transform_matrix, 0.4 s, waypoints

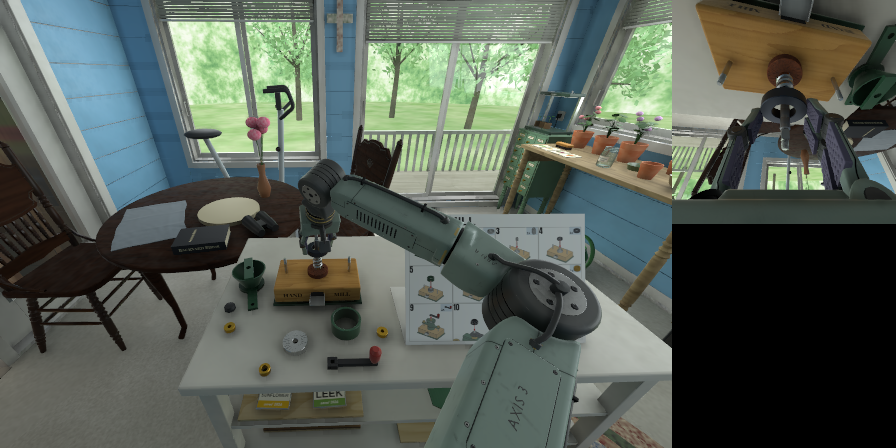R 815 127 161, 47 16 -87, -31 95 0, 54. Base. Camera 246 11 551, 86 10 -50, 12 -99 0
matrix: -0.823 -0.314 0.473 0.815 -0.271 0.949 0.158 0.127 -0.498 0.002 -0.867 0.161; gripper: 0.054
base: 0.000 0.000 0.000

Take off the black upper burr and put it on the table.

matrix: -0.823 -0.314 0.474 0.809 -0.271 0.949 0.158 0.131 -0.499 0.001 -0.866 0.236; gripper: 0.045
